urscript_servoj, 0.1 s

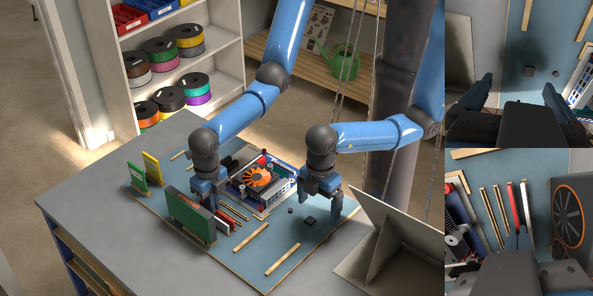R joints -9 27 68 0 -95 -81, 590 -135 53, 0 1 -100, 100 0 0, 5. L joints -18 3 107 0 -110 18, 428 100 83, 0 0 -100, 0 -100 0, 94. Torso joints 790. Base. Camera 1230 686 1088, -51 -59 -63, -71 70 -9
servoj([-0.1542, 0.4668, 1.1874, 0.0060, -1.6532, -1.4189]) # right
rq_move(240) # right
servoj([-0.3191, 0.0517, 1.8636, 0.0002, -1.9168, 0.3189]) # left
rq_move(0) # left
set_torso([0.790])
set_base([0.000, 0.000, 0.0000])

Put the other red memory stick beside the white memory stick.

servoj([-0.1542, 0.4643, 1.2298, 0.0056, -1.6936, -1.4103]) # right
rq_move(254) # right
servoj([-0.3192, 0.0511, 1.8647, 0.0002, -1.9170, 0.3189]) # left
set_base([0.000, 0.000, 0.0002])
